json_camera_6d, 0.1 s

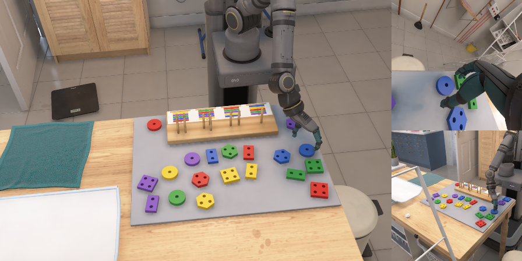R 353 31 1368, 4 70 71, 73 46 -50, 68, tips 12 -1 105, 18 80 106, 4 79 105. Base. Camera 1813, -5 -71 -70
{"arm": {"position": [0.353, 0.031, 1.368], "rotation": [0.679, -0.541, 0.497, 0.733, 0.460, -0.501], "gripper": 0.068, "thumb": [0.012, -0.001, 0.105], "index": [0.018, 0.080, 0.106], "middle": [0.004, 0.079, 0.105]}, "base": [0.000, 0.000, 0.000]}

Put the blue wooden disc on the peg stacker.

{"arm": {"position": [0.364, 0.044, 1.376], "rotation": [0.653, -0.556, 0.514, 0.756, 0.435, -0.490], "gripper": 0.068, "thumb": [0.012, -0.001, 0.105], "index": [0.018, 0.079, 0.105], "middle": [0.003, 0.079, 0.105]}, "base": [0.000, 0.000, 0.000]}
